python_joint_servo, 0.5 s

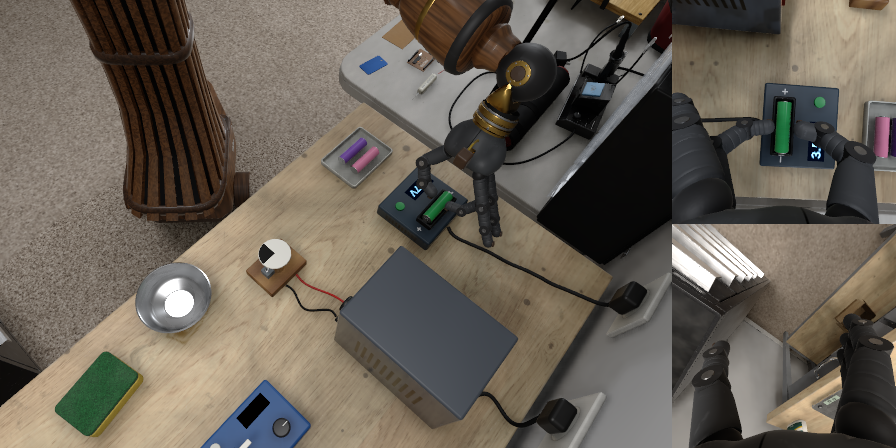R joints 54 0 62 0 -115 -90, 700 -236 154, 0 0 -100, 0 100 0, 126, tips 0 -75 145, 23 74 147, 0 74 147, -23 74 147. L joints 45 48 31 62 -85 4, 598 649 65, 36 -35 -86, -70 -71 0, 20, tips 0 20 129, 23 -100 131, 0 -18 131, -23 -100 131. Torso joints 846. Camera 973 423 706, -47 8 -88, 6 100 6
right.servo_j([0.935, 0.000, 1.076, 0.000, -2.010, -1.571])
right.gripper.move(0.126)
right.move_thumb(0.000, -0.075, 0.145)
right.move_index(0.023, 0.074, 0.147)
right.move_middle(0.000, 0.074, 0.147)
right.move_ring(-0.023, 0.074, 0.147)
left.servo_j([0.780, 0.834, 0.543, 1.083, -1.479, 0.066])
left.gripper.move(0.020)
left.move_thumb(0.000, 0.020, 0.129)
left.move_index(0.023, -0.100, 0.131)
left.move_middle(0.000, -0.018, 0.131)
left.move_ring(-0.023, -0.100, 0.131)
torso.move(0.846)

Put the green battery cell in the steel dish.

right.servo_j([0.938, -0.003, 1.070, -0.004, -2.008, -1.570])
left.servo_j([0.867, 0.802, 0.363, 1.022, -1.416, -0.039])
left.gripper.move(0.019)
left.move_thumb(0.000, 0.019, 0.129)
left.move_index(0.023, -0.103, 0.129)
left.move_middle(0.000, -0.017, 0.131)
left.move_ring(-0.023, -0.103, 0.129)
